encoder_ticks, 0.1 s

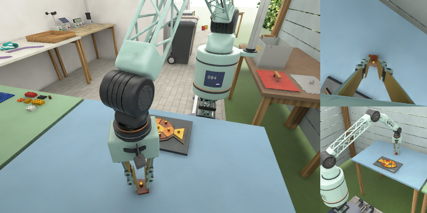R joints 14 61 72 0 46 -38, 964 -231 36, 0 0 -100, 41 -91 0, 28. Torso joints 167. Base. Camera 1227 -91 546, -79 -22 -58, -26 97 -1
2207,2747,2870,2050,2576,1616,28,167,0,0,2048

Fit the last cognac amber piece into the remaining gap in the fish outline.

2207,2747,2871,2050,2575,1614,7,167,0,0,2048
